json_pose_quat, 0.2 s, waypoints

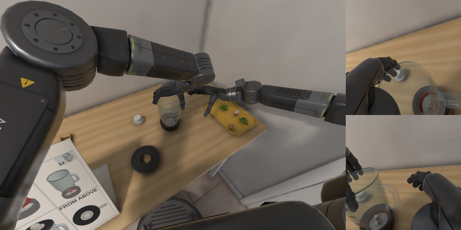R 483 -195 123, -14 79 -60, 95 28 14, 96, tips 15 -25 116, 21 119 116, 4 120 118, -12 119 114, -28 116 93. L 473 -76 153, 2 0 -100, -60 -80 -2, 96, tips 15 9 123, 22 -115 118, 4 -111 125, -12 -106 122, -28 -103 103. Base. Head -10 49. Camera 75 -17 543, 64 -11 -76, -17 -99 0
{"right": {"position": [0.483, -0.195, 0.123], "rotation": [0.318, -0.512, -0.733, -0.315], "gripper": 0.096, "thumb": [0.015, -0.025, 0.116], "index": [0.021, 0.119, 0.116], "middle": [0.004, 0.120, 0.118], "ring": [-0.012, 0.119, 0.114], "little": [-0.028, 0.116, 0.093]}, "left": {"position": [0.473, -0.076, 0.153], "rotation": [0.004, -0.948, 0.317, -0.011], "gripper": 0.096, "thumb": [0.015, 0.009, 0.123], "index": [0.022, -0.115, 0.118], "middle": [0.004, -0.111, 0.125], "ring": [-0.012, -0.106, 0.122], "little": [-0.028, -0.103, 0.103]}, "base": [0.000, 0.000, 0.000], "head": [-0.170, 0.850]}

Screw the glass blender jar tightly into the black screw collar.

{"right": {"position": [0.491, -0.170, 0.083], "rotation": [0.341, -0.498, -0.718, -0.347], "thumb": [0.015, -0.025, 0.115], "index": [0.021, 0.118, 0.116], "ring": [-0.012, 0.120, 0.113], "little": [-0.028, 0.117, 0.092]}, "left": {"position": [0.471, -0.075, 0.145], "rotation": [0.004, -0.930, 0.369, -0.011], "gripper": 0.092, "thumb": [0.012, -0.022, 0.124], "index": [0.019, -0.086, 0.126], "middle": [0.006, -0.087, 0.127], "ring": [-0.010, -0.098, 0.124], "little": [-0.028, -0.104, 0.103]}}
